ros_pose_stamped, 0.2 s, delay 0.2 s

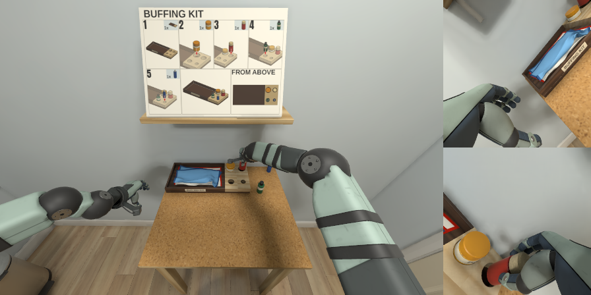R 709 -106 94, 16 -1 -99, 99 -1 16, 29, tips 13 16 104, 18 57 105, 3 59 106, -11 52 102. L 476 310 123, 18 -1 -98, -98 1 -18, 60, tips 13 -3 105, 18 -75 106, 3 -75 106, -11 -75 102. Base. Head 0 38. Camera 141 2 633, 79 0 -62, 0 -100 0
right_pose: {position: {x: 0.7090, y: -0.1060, z: 0.0942}, orientation: {x: 0.709, y: 0.700, z: 0.055, w: 0.060}}
right_gripper: {position: 0.0292}
right_thumb: {thumb_x: 0.0127, thumb_y: 0.0163, thumb_z: 0.1044}
right_index: {index_x: 0.0176, index_y: 0.0567, index_z: 0.1051}
right_middle: {middle_x: 0.0031, middle_y: 0.0595, middle_z: 0.1057}
right_ring: {ring_x: -0.0109, ring_y: 0.0524, ring_z: 0.1017}
left_pose: {position: {x: 0.4761, y: 0.3104, z: 0.1230}, orientation: {x: -0.700, y: 0.709, z: -0.067, w: 0.058}}
left_gripper: {position: 0.0596}
left_thumb: {thumb_x: 0.0126, thumb_y: -0.0031, thumb_z: 0.1047}
left_index: {index_x: 0.0178, index_y: -0.0754, index_z: 0.1056}
left_middle: {middle_x: 0.0034, middle_y: -0.0752, middle_z: 0.1057}
left_ring: {ring_x: -0.0110, ring_y: -0.0755, ring_z: 0.1025}
base: {forward: 0.0000, left: 0.0000, turn_left: 0.000}
head: {pan: 0.002, tilt: 0.664}

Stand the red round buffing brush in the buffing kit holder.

right_pose: {position: {x: 0.7096, y: -0.1027, z: 0.0883}, orientation: {x: 0.709, y: 0.700, z: 0.055, w: 0.060}}
right_gripper: {position: 0.0139}
right_thumb: {thumb_x: 0.0120, thumb_y: 0.0291, thumb_z: 0.1023}
right_index: {index_x: 0.0171, index_y: 0.0516, index_z: 0.1040}
right_middle: {middle_x: 0.0033, middle_y: 0.0521, middle_z: 0.1033}
right_ring: {ring_x: -0.0104, ring_y: 0.0517, ring_z: 0.1019}
left_pose: {position: {x: 0.4762, y: 0.3106, z: 0.1230}, orientation: {x: -0.700, y: 0.709, z: -0.067, w: 0.058}}
left_gripper: {position: 0.0594}
left_thumb: {thumb_x: 0.0127, thumb_y: -0.0037, thumb_z: 0.1047}
left_index: {index_x: 0.0178, index_y: -0.0754, index_z: 0.1055}
left_middle: {middle_x: 0.0034, middle_y: -0.0747, middle_z: 0.1057}
left_ring: {ring_x: -0.0109, ring_y: -0.0750, ring_z: 0.1025}
base: {forward: -0.0002, left: -0.0001, turn_left: 0.000}
head: {pan: -0.001, tilt: 0.666}
